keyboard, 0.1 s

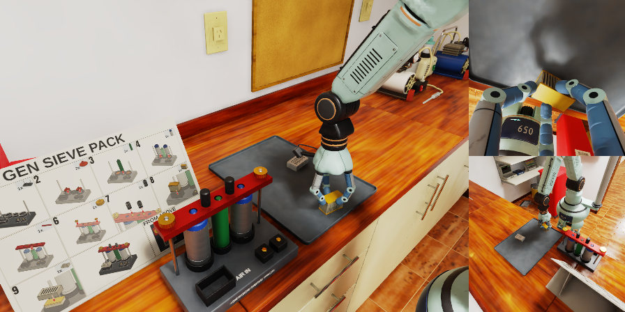R 242 520 587, 7 99 -10, 88 -1 48, 32, tips 0 -25 147, 21 11 148, -21 11 148. Base. Camera 570, -1 55 83, 100 2 0

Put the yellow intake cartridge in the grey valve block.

> r4 x15
